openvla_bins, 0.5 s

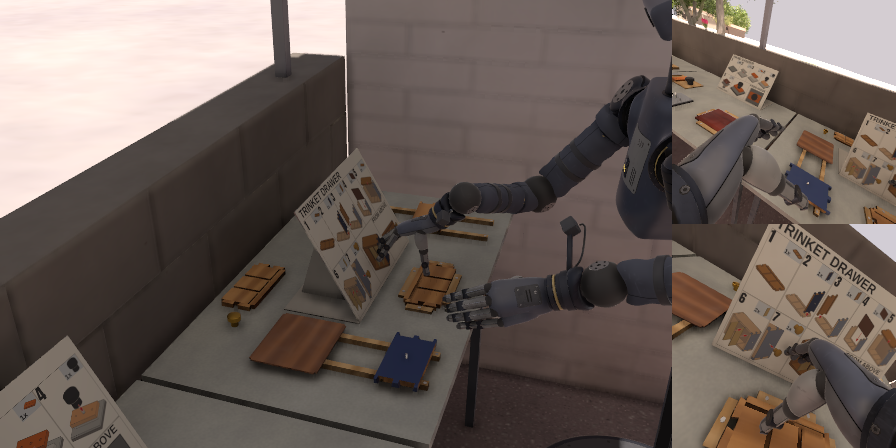R 161 95 1721, -16 92 36, -91 -28 31, 96, tips 15 -12 123, 21 106 124, 4 106 125, -13 107 122, -28 104 102. L 249 130 1265, -40 21 89, 90 -8 43, 96, tips 15 12 123, 21 -106 124, 4 -106 125, -13 -107 122, -28 -104 102. Base. Camera 946, -3 -89 -45

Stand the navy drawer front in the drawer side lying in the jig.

128 128 128 128 128 128 255 128 128 128 128 128 128 128 128 128 128 128 128 128 128 128 129 128 127 128 128 128 255 128 128 128 128 128 128 128 128 128 128 128 128 128 128 128 128 128 148
